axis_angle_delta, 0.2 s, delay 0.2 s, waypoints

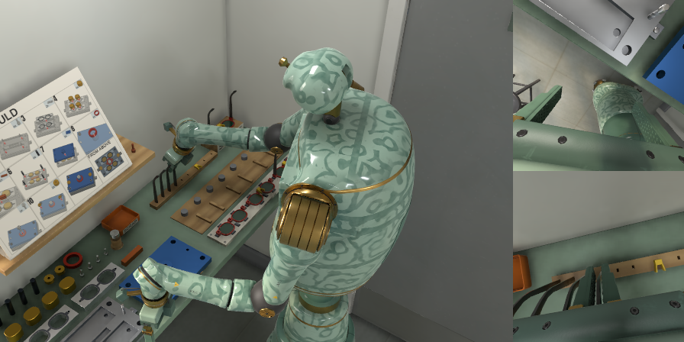R 580 -342 918, 40 -14 -91, -33 -94 0, 11. L 387 263 910, 0 0 -100, 0 -100 0, 110. Base. Camera -93 1138 2321, 18 -73 -66, -97 -26 1

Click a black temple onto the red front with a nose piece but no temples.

right position: 0.0 0.0 0.1; rotation: -0.12 -0.33 -0.94 0.2; gripper: 0.0
left position: 0.0 0.0 0.0
base: 0.0 0.0 0.0
